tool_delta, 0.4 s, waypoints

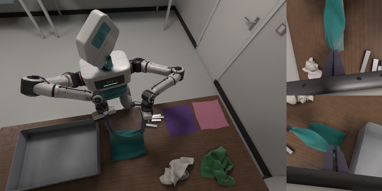R -143 894 263, 22 86 -45, -92 3 -40, 8. L 55 918 284, -7 87 -48, -19 46 86, 2. Base. Camera 1888, 5 86 51, 100 -6 0

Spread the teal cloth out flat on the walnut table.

R432491521501480499501 L496563521482498499501 B500500500
